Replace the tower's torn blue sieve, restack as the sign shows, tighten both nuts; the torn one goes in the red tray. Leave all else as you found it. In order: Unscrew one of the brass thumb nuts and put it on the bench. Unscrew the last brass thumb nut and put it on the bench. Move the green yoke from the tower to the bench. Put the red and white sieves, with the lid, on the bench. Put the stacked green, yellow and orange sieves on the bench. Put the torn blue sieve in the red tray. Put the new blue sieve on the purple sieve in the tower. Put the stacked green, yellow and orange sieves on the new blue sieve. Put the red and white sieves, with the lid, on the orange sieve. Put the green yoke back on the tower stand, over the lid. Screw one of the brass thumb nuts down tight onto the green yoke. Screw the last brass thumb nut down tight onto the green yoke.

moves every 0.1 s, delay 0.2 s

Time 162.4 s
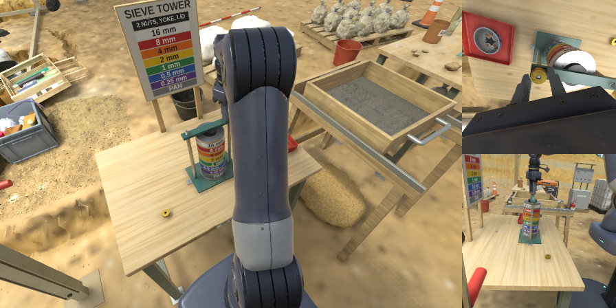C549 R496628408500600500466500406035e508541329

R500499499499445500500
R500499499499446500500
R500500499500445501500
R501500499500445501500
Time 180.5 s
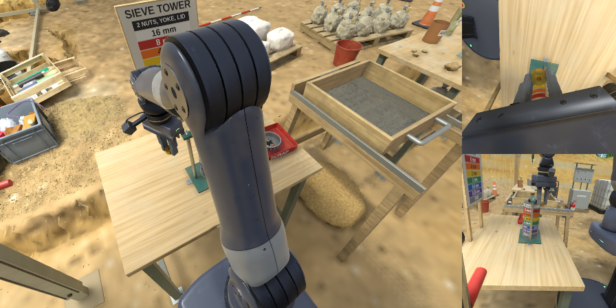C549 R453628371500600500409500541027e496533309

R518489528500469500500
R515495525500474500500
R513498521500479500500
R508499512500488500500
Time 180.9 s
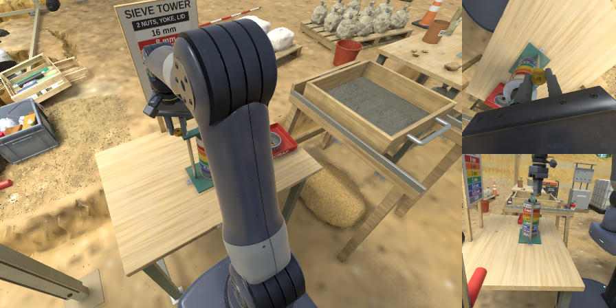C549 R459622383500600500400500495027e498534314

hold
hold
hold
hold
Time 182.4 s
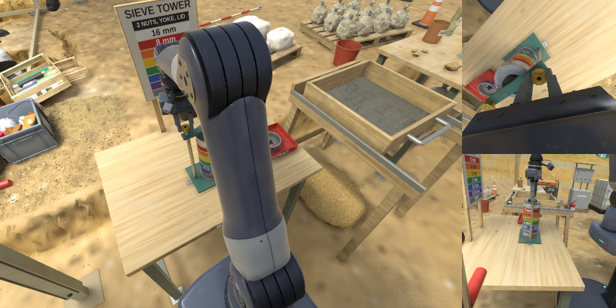C549 R462626387500600500402500480027e497536317

hold
R501501499
hold
hold
R501501499500523500500
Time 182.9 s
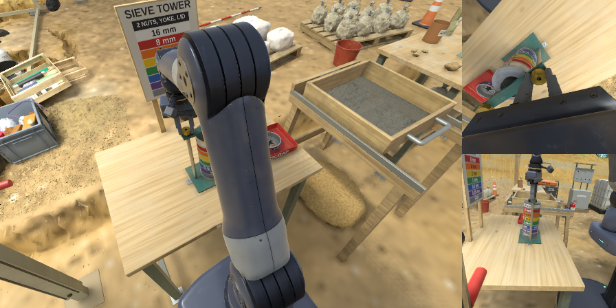C549 R462628387500600500402500480027e497536318

R501501499500546499500
R501501499500554499500
R501501499500555500500
R501501499500554499500
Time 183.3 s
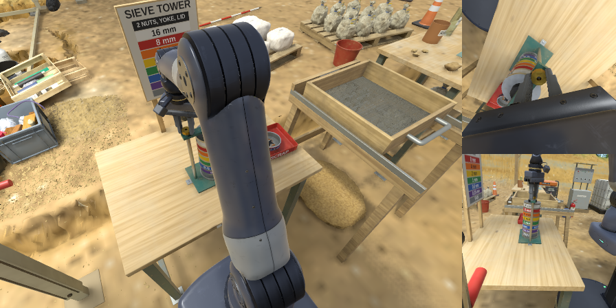C549 R462628387500600500406500534027e497536318

R501501499500554499500
R501501499500555499500
R501501499500556499500
R501501499500556499500
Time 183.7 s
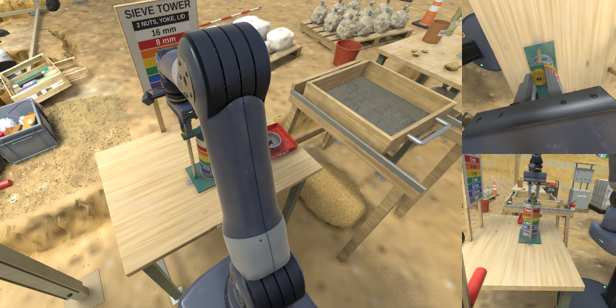C549 R462628387500600500461500592027e497536318

R501501499500556499500
R501501499500556499500
R501501499500555499500
R501501499500555499500
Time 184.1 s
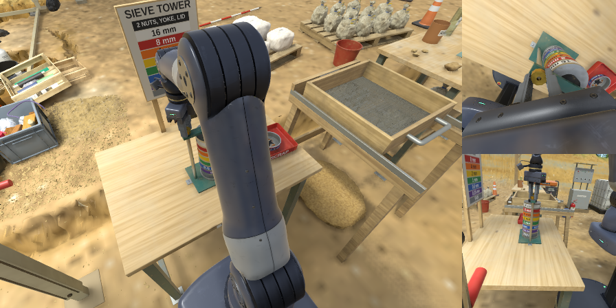C549 R462628387500600500542500591027e497536318

R501501499500556499500
R501501499500556499500
R501501499500555499500
R501501499500556499500
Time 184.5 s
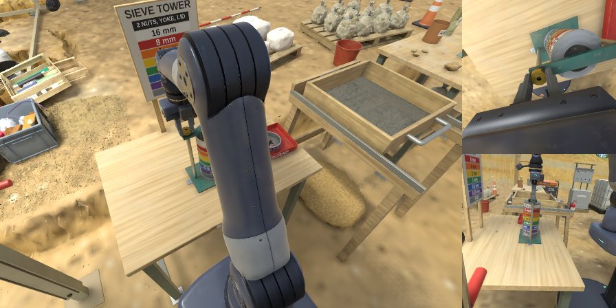C549 R462628387500600500595500531027e497536318

R501501499500556499500
R501501499500555499500
R501501499500556499500
R501501499500555499500
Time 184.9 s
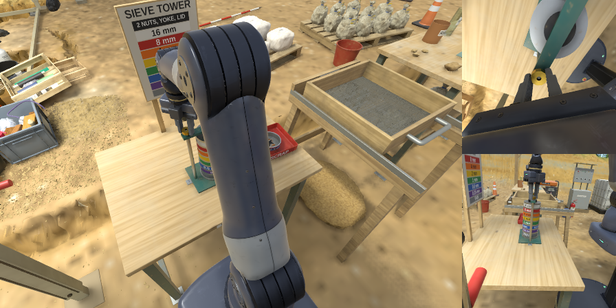C549 R462628387499600500586501450027e497536318

R501501499500556499500
R501500499500555499500
R501500499500556499500
R501500499500555499500
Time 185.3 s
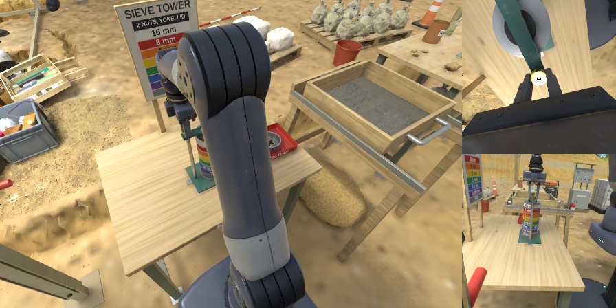C549 R462628387500600500522500402027e497536317

R501500499500554499500
R501500499500554499500
R501500499500551500500
R501500499500531500500
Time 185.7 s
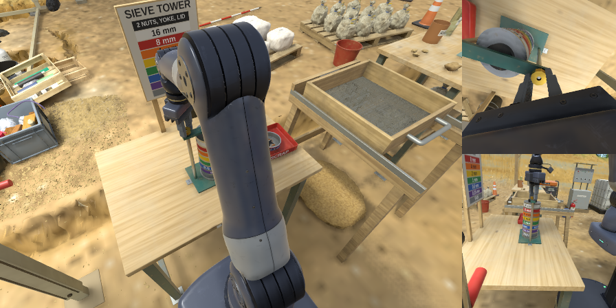C549 R462628387500600500442500419027e497536317

R501500499500511499500
hold
hold
R501500499500494500510
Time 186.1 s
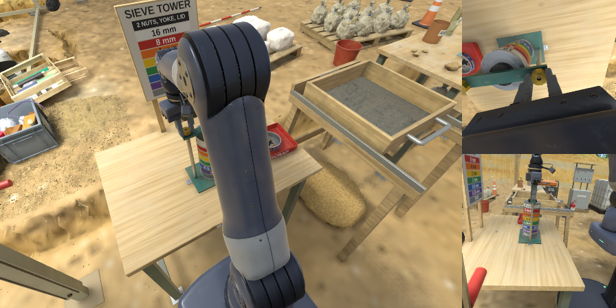C549 R462628387500600500422500438027e497536317

R501500499499486500508
R501500499499469500500
R500500500500453500500
R500499500500448500500
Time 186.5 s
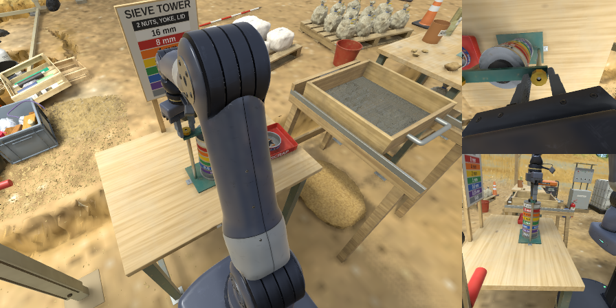C549 R462628387500600499440499420035e497536318

R501499500500445500500
R501500500500445500500
R501500499500445501500
R500499499500446501500
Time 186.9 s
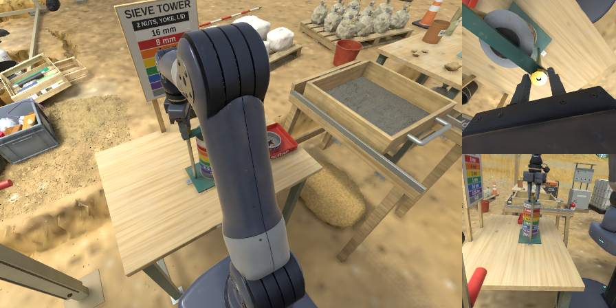C549 R462628387500600500517500401035e497537318

R501499500500446500500
R501499500500446500500
R501500499499445500500
R501500499499445500500
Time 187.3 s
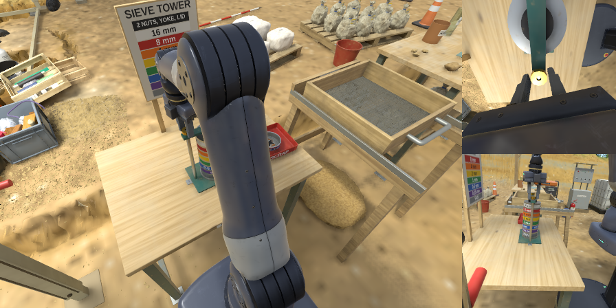C549 R462628387500600500584500445035e497536318

R500500500500445500500
R500499500500446501500
R501499499500445500500
R501499499500446500500
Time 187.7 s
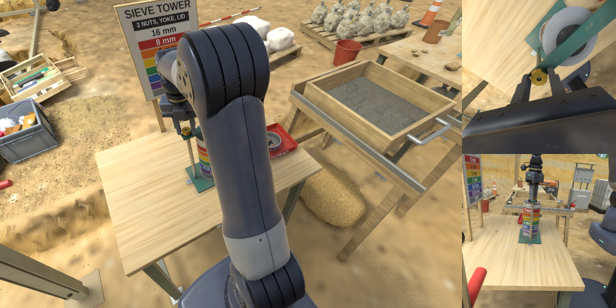C549 R462629387500600500597500525035e497536318

R501499499499445500500
R501500500499445500500
R501500500500445500500
R500499500500445501500
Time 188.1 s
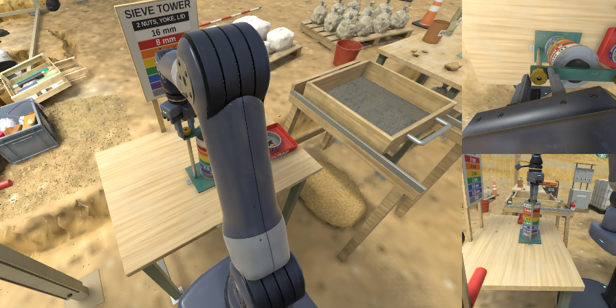C549 R462628387500600500547500588035e497537318

R500499499500445501500
R501500499500445500500
R501500499500444500500
R501499500500445500500
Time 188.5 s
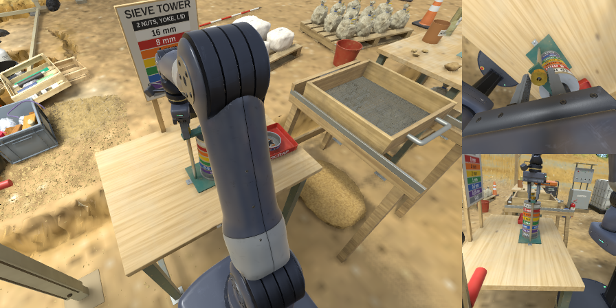C549 R462628387500600500467500594035e497536318

R501499500500446500500
R501499499500446500500
R500500499499449500465
R500499500
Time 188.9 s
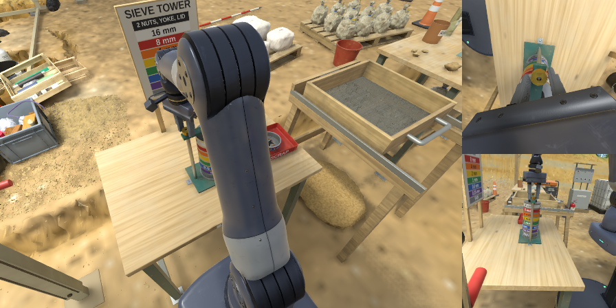C549 R462628387500600500408500539035e497536317

R500498500500503500500
R500498500501530500500
R500498500501547500500
R501498500501553500500
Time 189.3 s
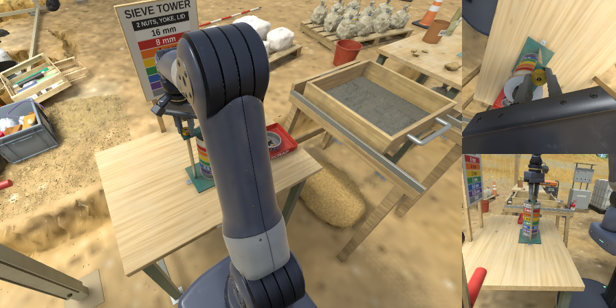C549 R462628387500600500407501535027e497537318

R501498500501554500500
R501498500501554500500
R501498500501555500500
R501498500500556499500
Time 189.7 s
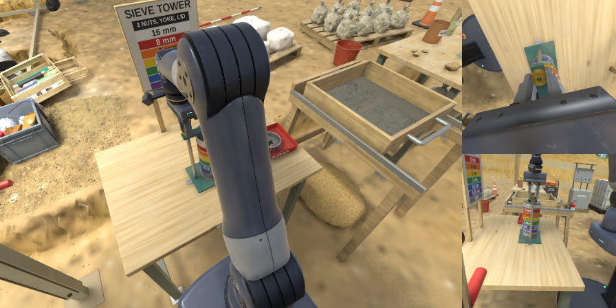C549 R462629387500600500461500592027e497536318

R501498499500555499500
R501498499501554500500
R501498499501555500500
R501498499500555499500
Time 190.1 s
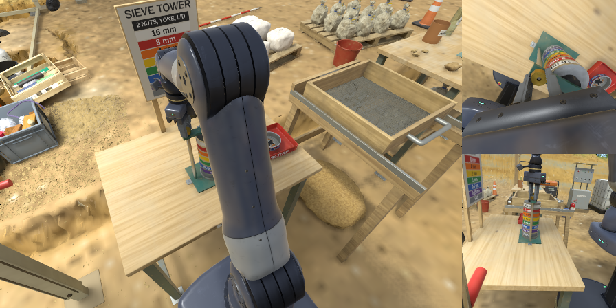C549 R462629387500600500542500591027e497536318

R501498499500554499500
R501498499501554499500
R501498499501554500500
R501498499501556500500
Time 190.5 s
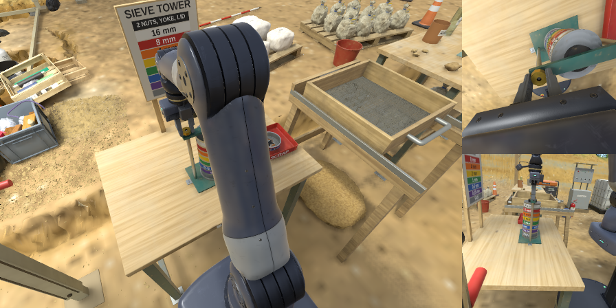C549 R462629387500600500595500531027e497537318

R500498499501555499500
R500498499500555499500
R500498499500554500500
R500498499500554499500
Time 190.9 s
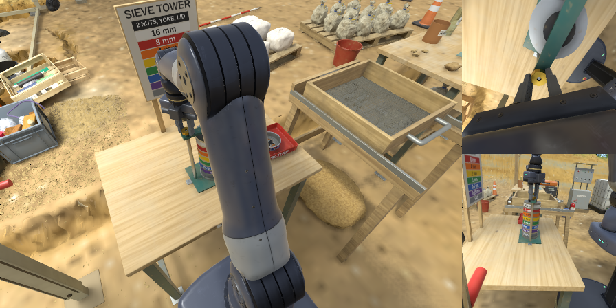C549 R462629387500600500586500449027e497537318

R500497499500555499500
R500497499501556499500
R500497499501554500500
R500497499500554500500
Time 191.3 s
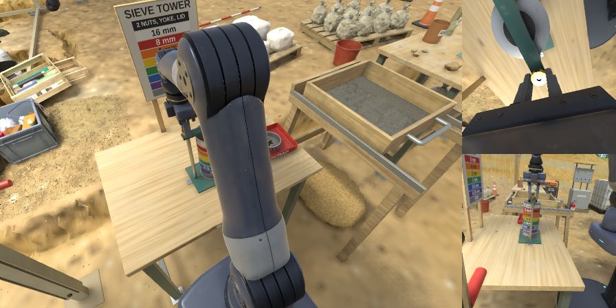C549 R462629387500600500520500402027e497536318

R500497499500556500500
R500497499501555500500
R500497500501551500500
R500497500500531500500
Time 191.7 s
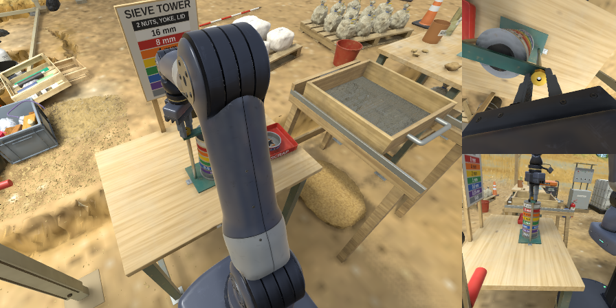C549 R462629387500600500442500419027e497536318

R500497500500511500500
hold
hold
R500497500501494500510
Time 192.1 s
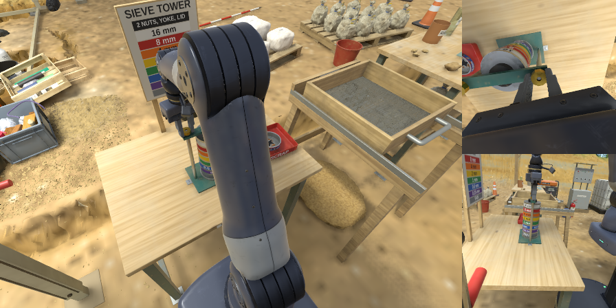C549 R462629387500600499421499438027e497537318

R500497500501485500508
R500497500500469500500
R500497500500453500500
R500497500500446500500
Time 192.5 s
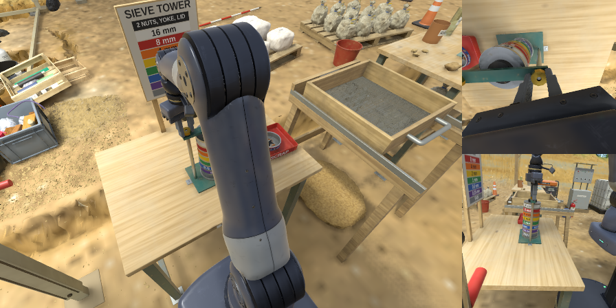C549 R462629387500600500439500421027e497537318

R500497500500444500500
R500498499500444500500
R501500499499445500500
R501500499499446500500
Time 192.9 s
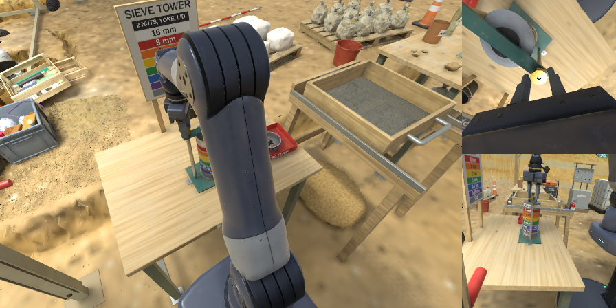C549 R462628387500600500517500401035e497536317

R501500500500446501500
R501499500500445501500
R501499499500445500500
R501500499499445500500
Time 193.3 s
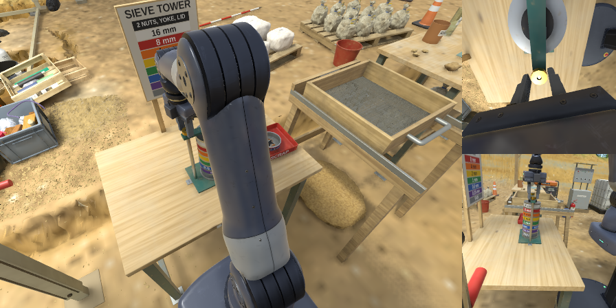C549 R462628387500600500584500445035e497536318

R501500499499446500500
R501499500500445500500
R500499500500446500500
R500499499500445500500
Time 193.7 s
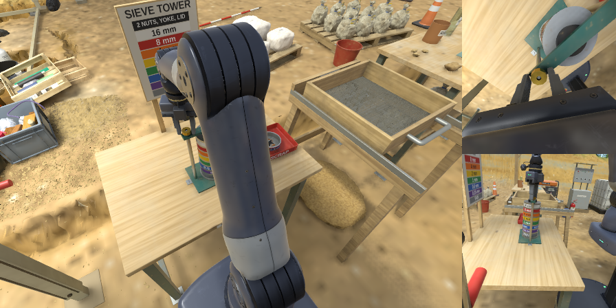C549 R462628387500600500597500525035e497536318

R501500499499445500500
R501499499499445500500
R501499500500446501500
R500499500500446501500
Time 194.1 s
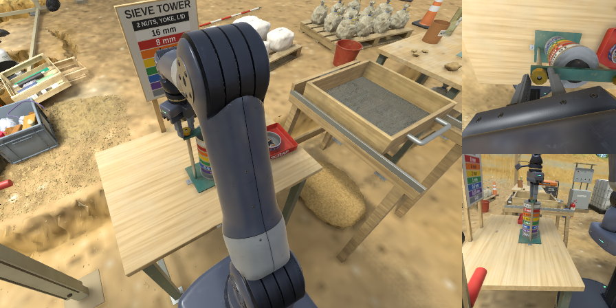C549 R462628387501600500547500588035e497536318

R501500500500447500500
R501500499500445500500
R501499499500444500500
R500499500500446500500
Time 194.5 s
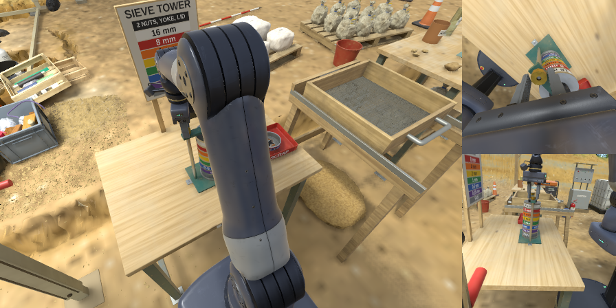C549 R462628387500600500466500594035e497536317

R500500500499447500500
R501500499499445500500
R501499499500450501465
hold
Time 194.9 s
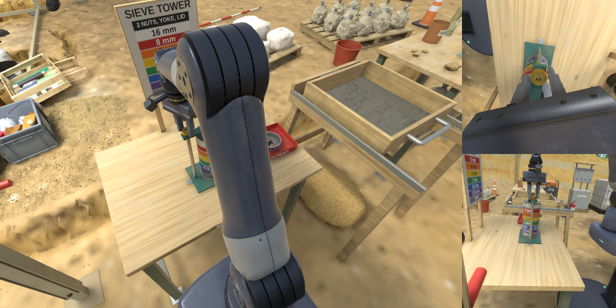C549 R462628387501600500408501539035e497537318

R501499500500503500500
R500499500500529500500
R500499500501546500500
R501499500500553499500
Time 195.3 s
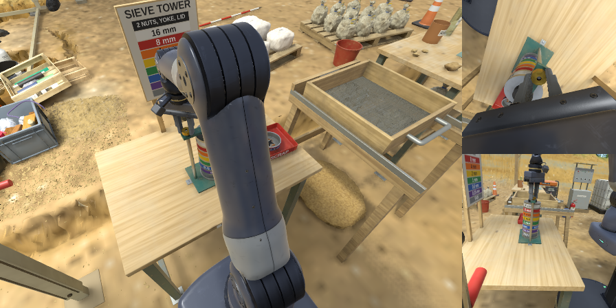C549 R462628387500600500407500536027e497536318

R501499500500556500500
R501499500501555500500
R501499500500554499500
R501499499500555499500
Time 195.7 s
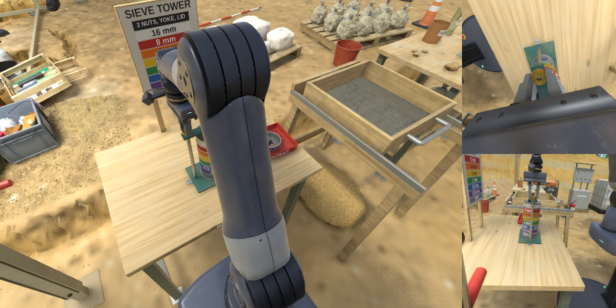C549 R462628387500600500462500592027e497536318

R501499499501555499500
R501499499500555500500
R501499499500554500500
R501499499500555499500
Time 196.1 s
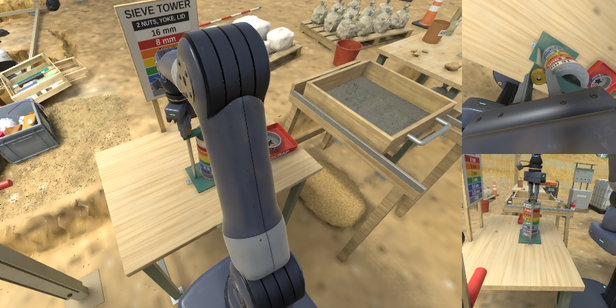C549 R462628387500600500543500590027e497536318

R501499499500555499500
R501499499501555499500
R501499499501555499500
R501499499500554499500
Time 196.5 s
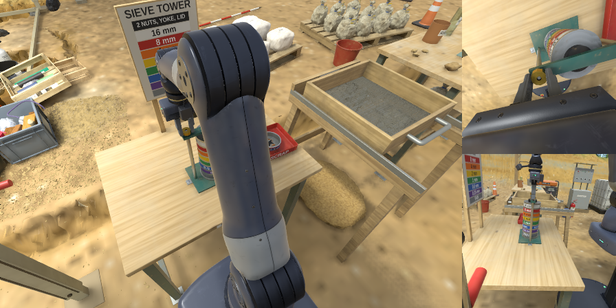C549 R462628387500600500596500529027e497536318

R500499499500555499500
R500499499500555499500
R500499499500554499500
R500499499500556499500
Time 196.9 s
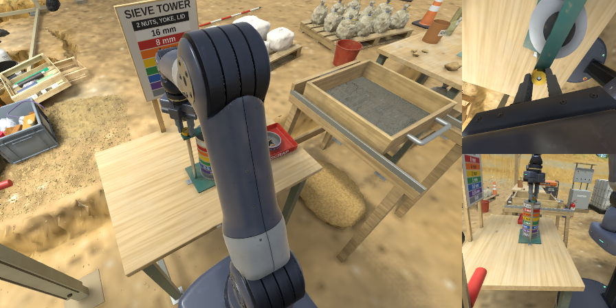C549 R462628387500600500587500450027e497536318

R500499499500555499500
R500499499500554500500
R500499499500555500500
R500499499500554499500
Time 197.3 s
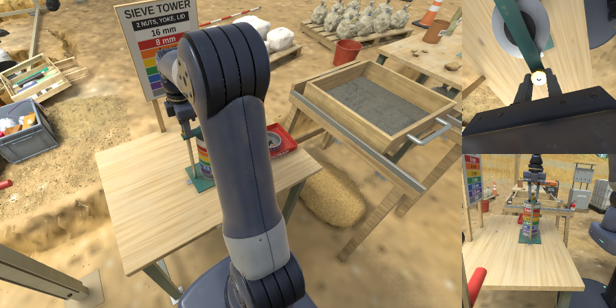C549 R462628387500600500521500402027e497536318

R500499499500555499500
R500498499501554500500
R500498500501552500500
R500498500501532500500
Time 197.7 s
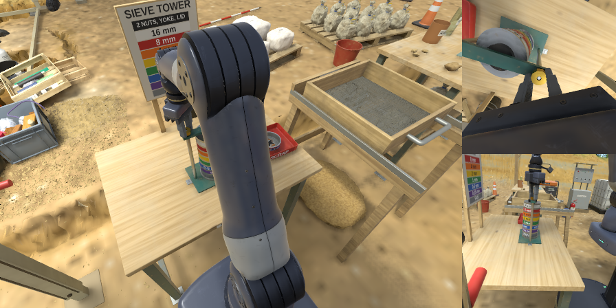C549 R462628387500600500442500418027e497536318

hold
hold
R500498500500500499500
hold
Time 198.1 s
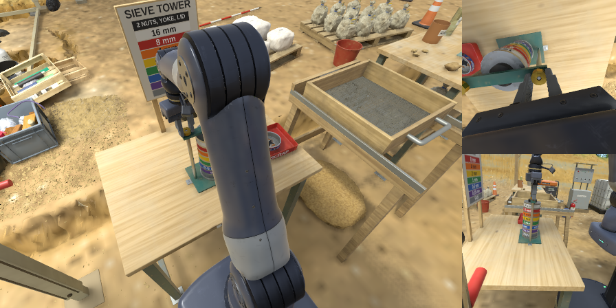C549 R462628387500600500422499438027e497536318

R500498500501500500500
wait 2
R500498500501494500510
R500498500501485500508
R500499499500469500500
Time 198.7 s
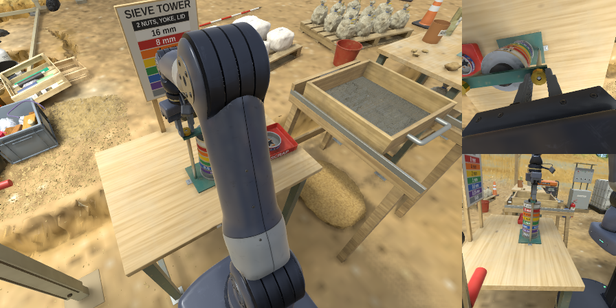C549 R462628387500600499422500437027e497536318

R501500499500454500500
R501500500500447500500
R501500499500445500500
R501500499499446500500
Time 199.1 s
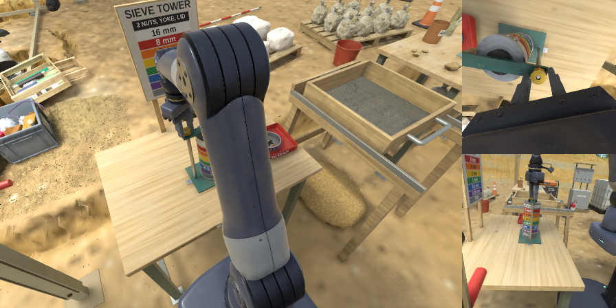C549 R462628387500600500466500406035e497536318

R501499499499446501500
R501499500499445501500
R501499500500445500500
R501500500500445500500
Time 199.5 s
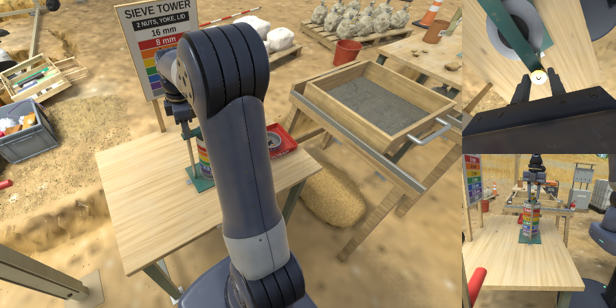C549 R462628387500600500546500411035e497536318

R501500499500445500500
R501499499500445500500
R500499499499445500500
R500499500499445500500
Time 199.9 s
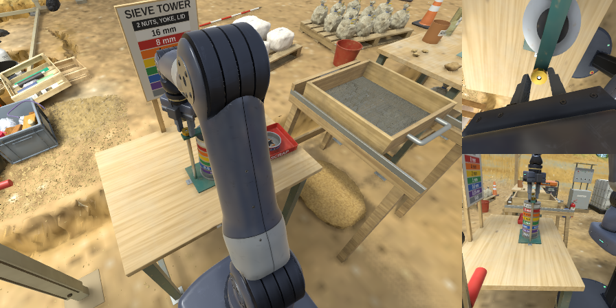C549 R462628387500600500596500473035e497536317

R501500500499444501500
R501500499500446501500
R501500499500445500500
R501499500500446500500
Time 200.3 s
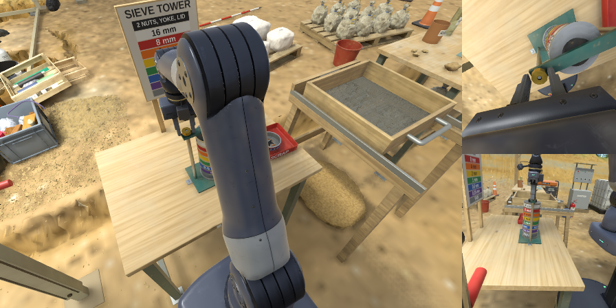C549 R462628387500600500584500554035e497536318

R501499500500445500500
R501499499500446500500
R500499499499445500500
R500500500499444500500
